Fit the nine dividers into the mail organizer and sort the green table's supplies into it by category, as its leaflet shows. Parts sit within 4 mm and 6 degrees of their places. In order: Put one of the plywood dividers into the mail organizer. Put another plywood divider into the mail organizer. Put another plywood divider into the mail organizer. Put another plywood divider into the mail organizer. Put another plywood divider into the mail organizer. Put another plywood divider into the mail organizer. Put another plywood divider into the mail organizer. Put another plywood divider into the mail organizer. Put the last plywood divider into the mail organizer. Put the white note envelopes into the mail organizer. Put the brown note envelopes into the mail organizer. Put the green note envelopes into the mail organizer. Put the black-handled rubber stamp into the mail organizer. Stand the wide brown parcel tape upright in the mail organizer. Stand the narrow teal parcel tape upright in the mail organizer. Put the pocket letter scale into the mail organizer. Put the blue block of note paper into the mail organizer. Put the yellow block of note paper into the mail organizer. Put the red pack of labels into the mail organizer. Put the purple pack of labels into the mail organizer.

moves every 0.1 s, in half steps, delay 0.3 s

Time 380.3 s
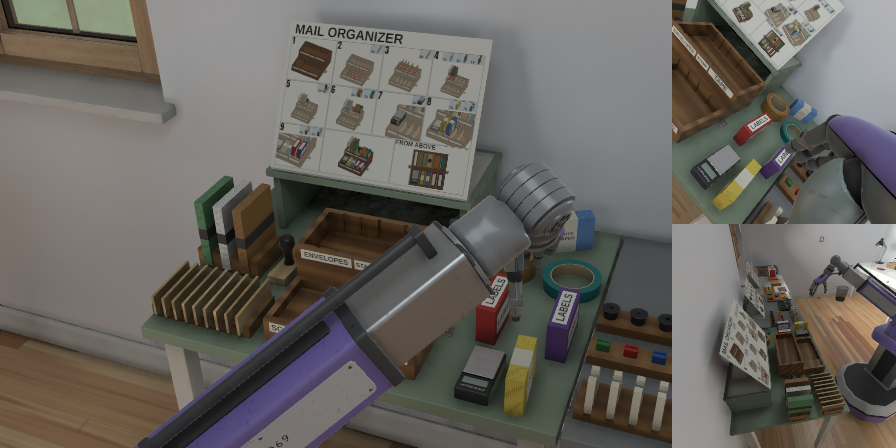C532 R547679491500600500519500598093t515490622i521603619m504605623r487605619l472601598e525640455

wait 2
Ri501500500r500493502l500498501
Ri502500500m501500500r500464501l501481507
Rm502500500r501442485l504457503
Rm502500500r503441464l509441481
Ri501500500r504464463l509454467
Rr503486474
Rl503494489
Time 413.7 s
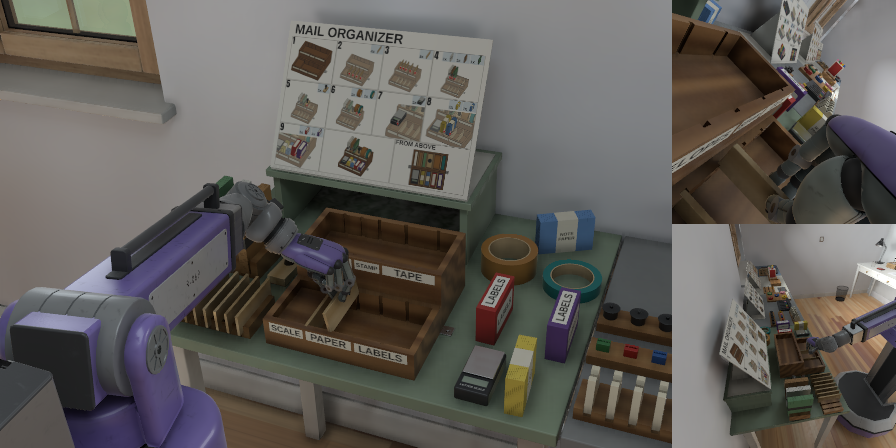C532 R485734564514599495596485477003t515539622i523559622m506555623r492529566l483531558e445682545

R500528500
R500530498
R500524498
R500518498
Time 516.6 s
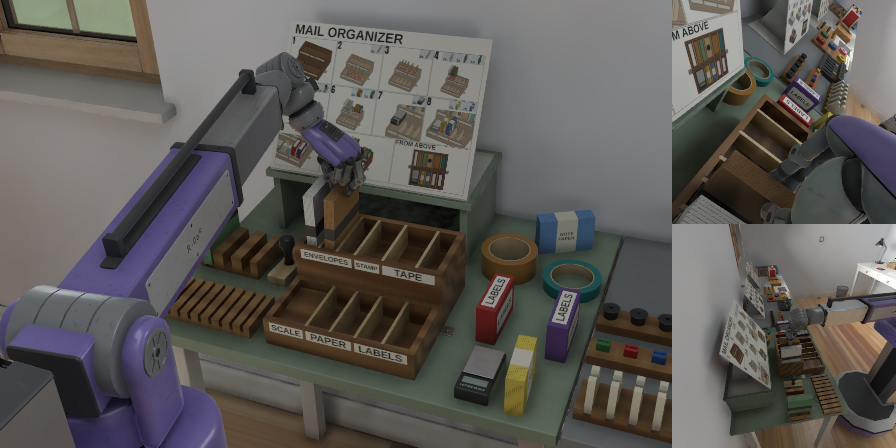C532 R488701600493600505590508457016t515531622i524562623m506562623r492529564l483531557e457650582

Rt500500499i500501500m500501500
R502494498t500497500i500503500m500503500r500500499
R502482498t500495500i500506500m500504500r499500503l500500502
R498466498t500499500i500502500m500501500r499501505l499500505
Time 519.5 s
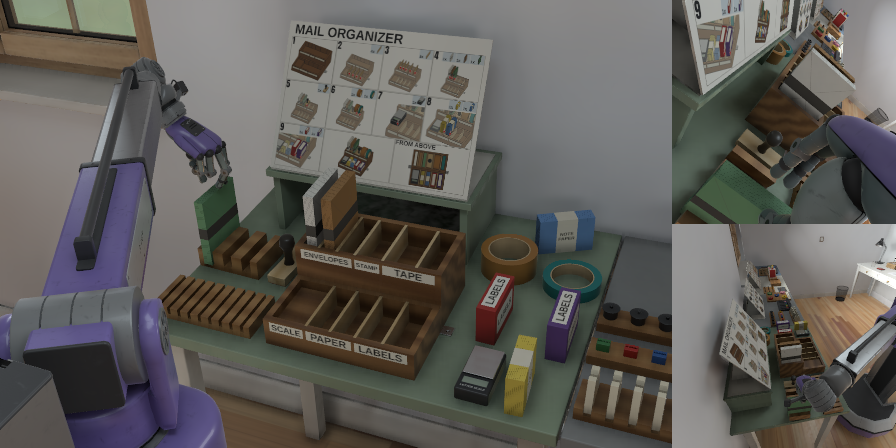C532 R423711633500600500589500454028t515526622i524569623m507569623r491531578l482533570e399661617

R500514496t500506500i500493500m500495500
R502504498t500506500i500492499m500495500
Rt500506500i500493499m500495500
Rt500501500i499499500m500495500
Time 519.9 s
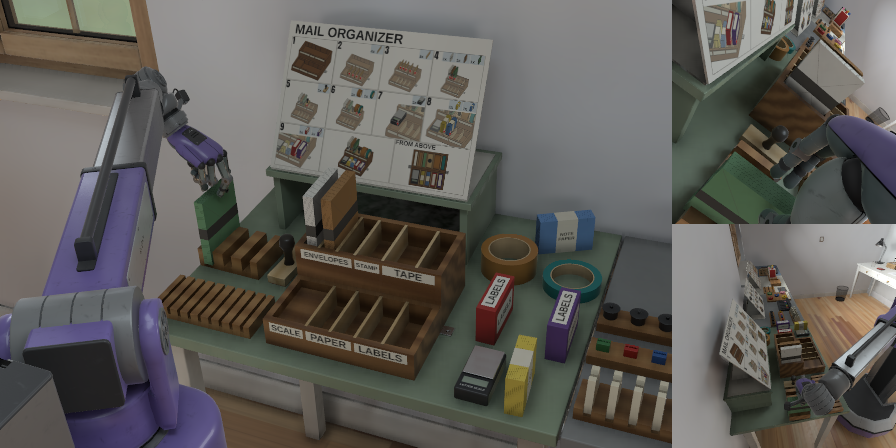C532 R423717633500600500589500454025t515528622i524567623m507568623r491531578l482533570e399666617

Ri499500500m500494500
Rt501510496i499496499m499497498r500500499l501500500
Rt502519493i499492498m499494497r500499496l501499497
Rt503525490i498489497m499491495l502499496
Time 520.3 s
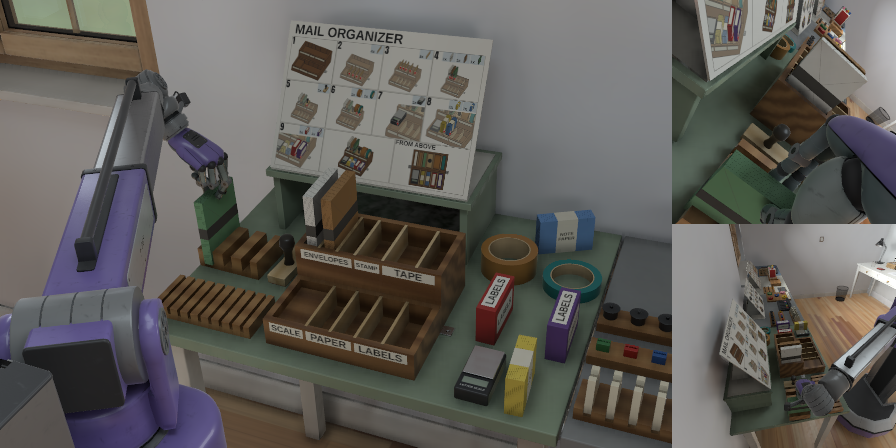C532 R423717633500600500589500454018t515530623i524562623m507562624r491531578l482533570e399666617

R500498496t502522491i498488497m499489495r500499496l502499496
Rr500499496l502499496
Rr500499496l501499496
Rr500499496l501499496
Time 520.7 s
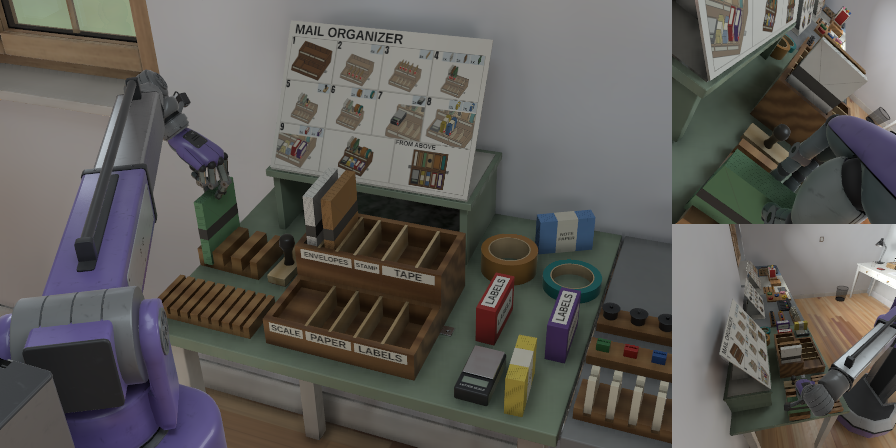C532 R423718633500600500589500454015t515532622i523562623m506562623r491531575l483532566e399666617

R502496498i499489497m500490496r500499496l501499496
R502482498t503521492i499490497r500499496
R500466498t503520492m500491496r500499496l500500498
R500458496r500499496
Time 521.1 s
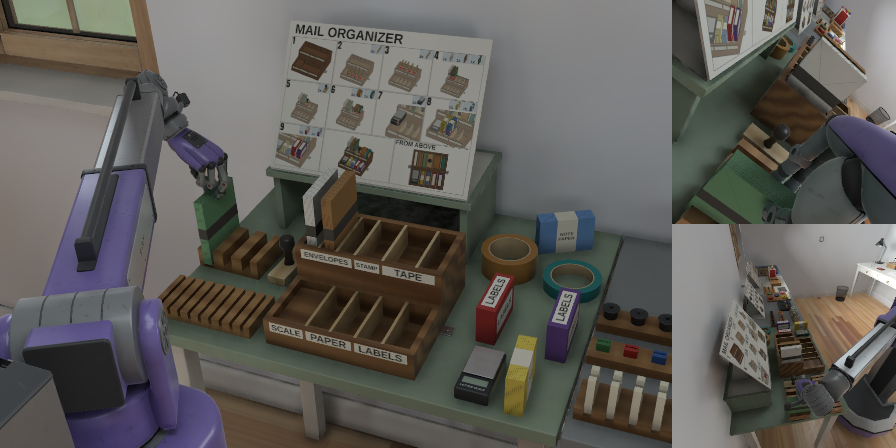C532 R423718633500600500589500454015t515532622i523561623m506562623r491529571l484530561e399666617

R504454496t502519493r500500496l500501499
R520444493l500501499
R541436488r500500497
R561430481r500500497
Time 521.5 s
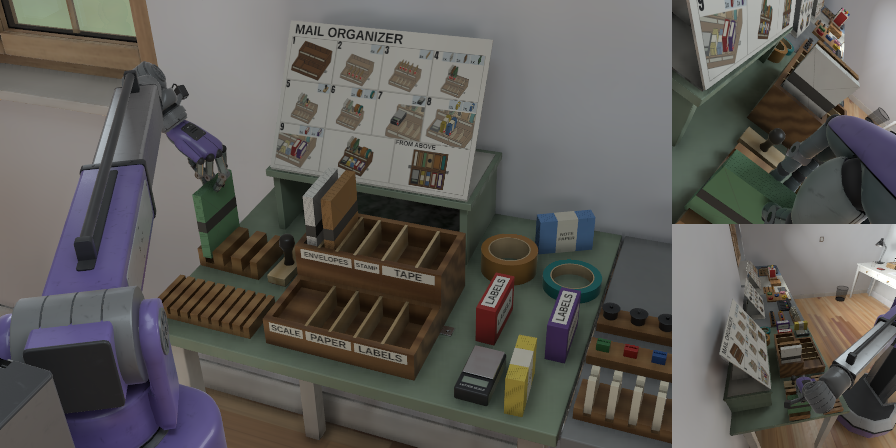C532 R423711633500600500589500454015t515532622i524562623m506562623r492528567l484530558e400659617

R573426478
R577422474
R578424470
R578424468
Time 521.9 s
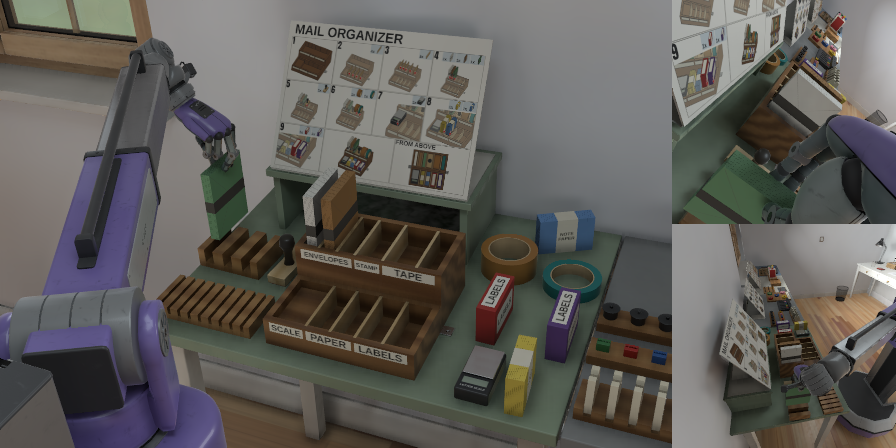C532 R433698630500600500589501454015t515532622i524562623m506562623r492528565l483531556e410647614

R578424466
R576424464
R574424464
R574426462
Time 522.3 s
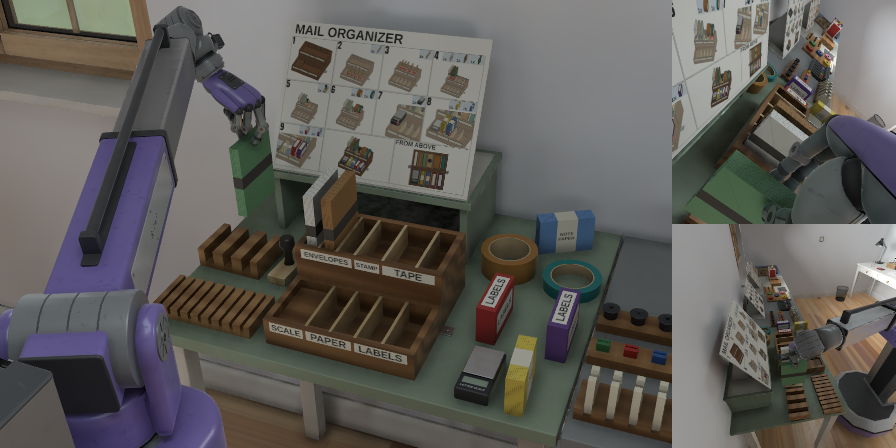C532 R450682625499600500589501454015t515532622i524562623m506562623r492528565l483531556e424633608

R576428458
R576430456502498500500
R579434452502498502500
R583446446502498502500
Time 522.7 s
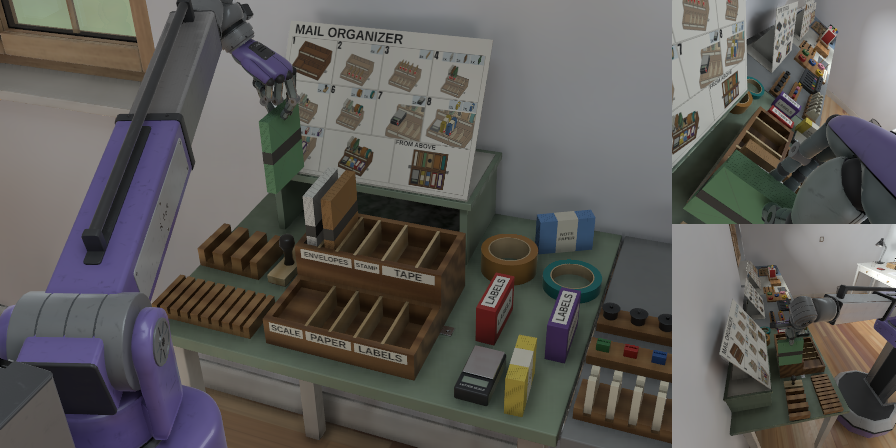C532 R466666617499600500589501454015t515532622i524562623m506562623r492528565l483531556e438620601

R585464442502498502500
R577500446
R563536451500498502500
R544562464
